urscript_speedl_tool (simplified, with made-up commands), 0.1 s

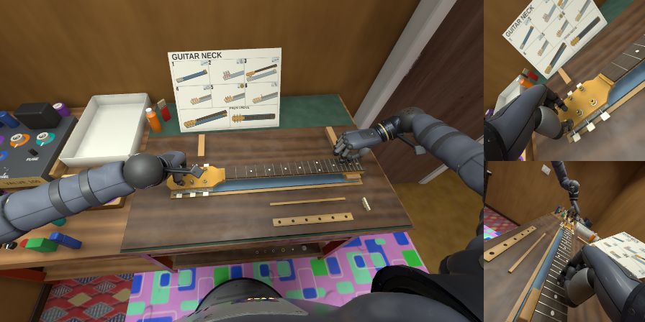R 326 562 403, -32 94 -12, -94 -33 -6, 0, tips 21 44 80, 19 40 121, 6 43 75, -10 40 66, -22 39 60. L -181 548 335, 0 100 0, -3 0 -100, 9, tips 16 -30 124, 15 -64 126, 6 -43 72, -10 -40 65, -22 -39 59. Base. Head -9 54. Camera 1493, 0 81 59, 100 0 0

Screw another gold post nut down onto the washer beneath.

right: speedl(in_tool([0.000, 0.000, 0.000, 0.00, 0.00, 0.00]), a=5)
right: rq_move(254)
right: set_thumb([0.000, 0.000, 0.000])
right: set_index([0.000, 0.000, 0.000])
right: set_middle([0.000, 0.000, 0.000])
right: set_ring([0.000, 0.000, 0.000])
right: set_little([0.000, 0.000, 0.000])
left: speedl(in_tool([0.057, -0.006, -0.003, 0.00, 0.00, 0.00]), a=5)
left: rq_move(229)
left: set_thumb([0.000, 0.000, 0.000])
left: set_index([0.000, 0.000, 0.000])
left: set_middle([0.000, 0.000, 0.000])
left: set_ring([0.000, 0.000, 0.000])
left: set_little([0.000, 0.000, 0.000])
set_base([0.000, 0.000, 0.00])
set_head([0.00, 0.00])
